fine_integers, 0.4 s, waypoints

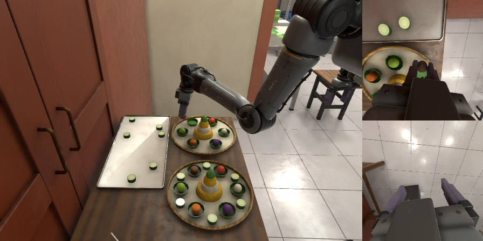R 418 -349 851, 0 0 -100, 0 -100 0, 94. L 460 475 870, 7 14 -99, 90 -44 0, 27. Base. Camera -469 709 1462, 81 -20 -55, -24 -97 0
41782,-34874,85100,31414,-1,-12,9400,45987,47549,87033,-25938,-16076,-2013,2681,0,0,0

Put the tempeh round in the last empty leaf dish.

41813,-34843,85104,31415,0,1,9400,44438,43482,86465,-25981,-16113,-1948,2465,2,-5,-2
